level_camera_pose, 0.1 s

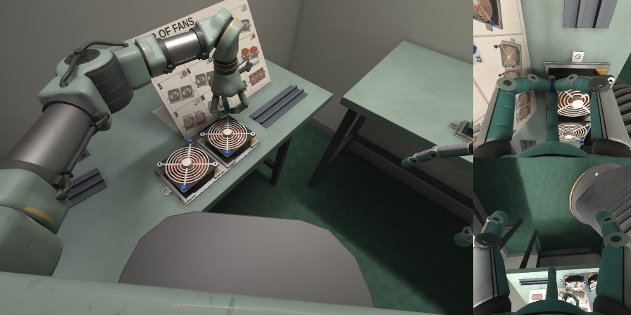R 376 348 169, 0 100 0, -99 0 -15, 142, tips 0 -82 147, 71 41 147, -71 41 147. L -28 480 509, 0 100 0, 97 0 -24, 8, tips 0 13 132, 11 -5 131, -11 -5 131. Base. Camera 543, 0 82 58, 100 0 0
R594587292500600500401500485142t500500500i500500500m500500500 L493620377500600500597500476008t500500500i500500500m500500500 B500500500

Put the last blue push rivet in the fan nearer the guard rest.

L493622377500600500597500476000t500496498i496504497m503503498
